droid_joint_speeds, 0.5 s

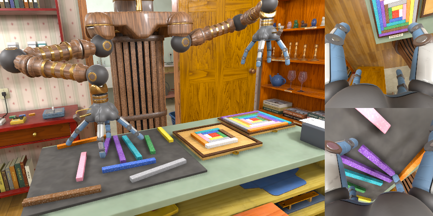R joints 65 86 -102 122 80 -82 -109, 560 -305 28, 0 0 -100, -97 23 0, 154, tips 0 -87 179, 146 0 157, 0 87 179, -146 0 158. L joints 97 103 -76 117 108 -96 148, 465 553 298, 0 0 -100, 57 -82 0, 195, tips 0 110 179, 110 0 179, 0 -110 179, -110 0 179. Torso joints 318. Camera 1461 -349 418, -91 30 -27, 32 95 -4

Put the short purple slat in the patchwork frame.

[0.00, 0.00, 0.00, 0.00, 0.00, 0.00, 0.00, 0.29, 0.000, 0.014, 0.000, 0.000, 0.000, 0.000, 0.000, -0.020, 0.000, 0.000, 0.000, 0.000, 0.00, 0.00, 0.00, 0.00, 0.00, 0.00, 0.00, 0.00, 0.000, 0.000, 0.000, 0.000, 0.000, 0.000, 0.000, 0.000, 0.000, 0.000, 0.000, 0.000, 0.000]
